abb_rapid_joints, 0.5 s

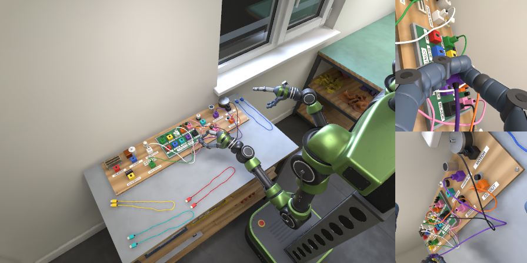R joints -7 -2 135 39 -50 144, 564 -69 1026, 68 37 -63, -44 -47 -76, 126, tips 0 -75 146, 12 74 146, -12 74 146. L joints 1 -15 121 83 16 55, 564 345 960, 73 63 -26, 55 -31 77, 0, tips 0 6 144, 12 1 143, -12 -18 148. Torso joints 537. Base. Camera -43 768 1995, 51 -33 -79, -57 -82 -2
T_ROB_R: MoveAbsJ [-6.8,-1.7,135.4,39.4,-50.3,143.7], vmax, fine, tool0;
T_ROB_R: g_MoveTo 126.1;
T_ROB_R: Set_thumb [0.0,-75.3,145.5];
T_ROB_R: Set_index [11.5,73.5,146.4];
T_ROB_R: Set_middle [-11.5,74.1,146.5];
T_ROB_L: MoveAbsJ [0.9,-14.6,120.6,83.3,15.7,54.6], vmax, fine, tool0;
T_ROB_L: g_MoveTo 0.0;
T_ROB_L: Set_thumb [0.0,6.0,144.1];
T_ROB_L: Set_index [11.5,0.8,142.6];
T_ROB_L: Set_middle [-11.5,-18.5,147.6];
Set_torso [537.0];
Set_base [0.0,0.0,0.0];

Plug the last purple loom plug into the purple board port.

T_ROB_R: Set_thumb [0.0,-75.4,145.5];
T_ROB_R: Set_index [11.5,73.8,146.3];
T_ROB_R: Set_middle [-11.5,73.8,146.2];
T_ROB_L: MoveAbsJ [17.6,-9.7,122.5,77.6,-16.6,80.3], vmax, fine, tool0;
T_ROB_L: Set_thumb [0.0,-5.7,138.6];
T_ROB_L: Set_index [11.5,4.9,140.2];
T_ROB_L: Set_middle [-11.5,4.4,137.5];
Set_base [0.1,0.0,0.0];
